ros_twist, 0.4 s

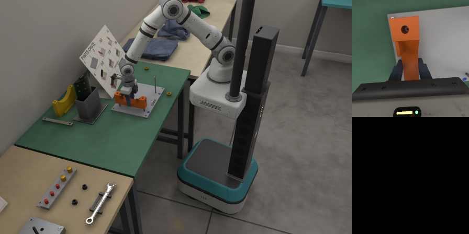R 430 375 60, 0 0 -100, 21 -98 0, 34. Base. Camera -450 1422 1134, 37 -65 -66, -87 -49 0

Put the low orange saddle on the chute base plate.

twist: {linear: {x: -0.002, y: -0.002, z: -0.037}, angular: {x: 0.00, y: 0.00, z: 0.00}}
gripper: {position: 0.000}
cmd_vel: {linear: {x: 0.000, y: 0.000}, angular: {z: 0.000}}
